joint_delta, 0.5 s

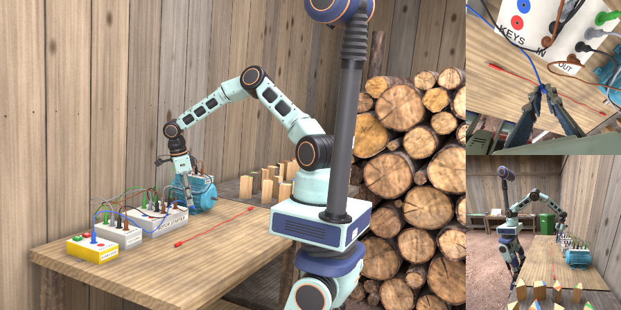R joints 25 54 34 84 -42 66 -23, 556 -90 126, -17 -18 -97, 71 -70 0, 13. Torso joints 427. Base. Camera -438 1335 646, 49 -85 -19, -86 -51 6

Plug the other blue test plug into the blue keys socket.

R566433537598570342617493 B500500500
